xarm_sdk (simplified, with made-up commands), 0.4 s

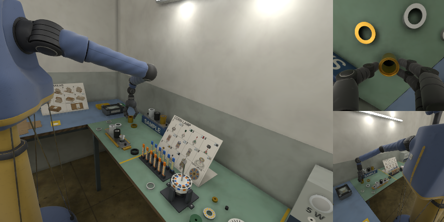R 704 -570 60, 0 -1 -100, 32 95 -1, 45, tips 0 -35 176, 15 33 178, -15 32 178. Base. Camera -833 -720 730, 93 -12 -36, -9 -99 10
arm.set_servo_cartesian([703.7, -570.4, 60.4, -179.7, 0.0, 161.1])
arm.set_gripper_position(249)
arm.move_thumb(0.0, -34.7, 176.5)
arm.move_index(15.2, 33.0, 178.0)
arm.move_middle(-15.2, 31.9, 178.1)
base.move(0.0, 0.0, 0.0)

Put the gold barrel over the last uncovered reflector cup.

arm.set_servo_cartesian([702.4, -570.5, 64.3, -179.7, 0.0, 161.4])
arm.set_gripper_position(160)
arm.move_thumb(0.0, -15.0, 170.2)
arm.move_index(15.2, 15.8, 173.8)
arm.move_middle(-15.2, 15.6, 174.0)
